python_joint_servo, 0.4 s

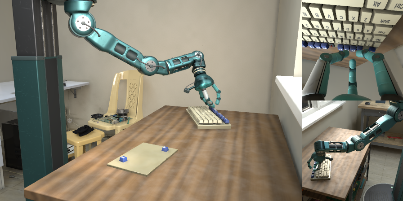R joints -26 53 51 -39 -107 -47, 665 181 60, 46 2 -89, 28 94 16, 21, tips 0 -19 152, 16 9 152, -16 9 153. Torso joints 550. Base. Camera 477 -1101 319, -9 98 -19, 100 9 0
arm.servo_j([-0.453, 0.927, 0.888, -0.689, -1.873, -0.823])
arm.gripper.move(0.021)
arm.move_thumb(0.000, -0.019, 0.152)
arm.move_index(0.016, 0.009, 0.152)
arm.move_middle(-0.016, 0.009, 0.153)
torso.move(0.550)
base.move(0.000, 0.000, 0.000)

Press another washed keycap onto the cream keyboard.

arm.servo_j([-0.453, 0.925, 0.885, -0.687, -1.869, -0.819])
arm.gripper.move(0.022)
arm.move_thumb(0.000, -0.019, 0.153)
arm.move_index(0.017, 0.010, 0.152)
torso.move(0.560)
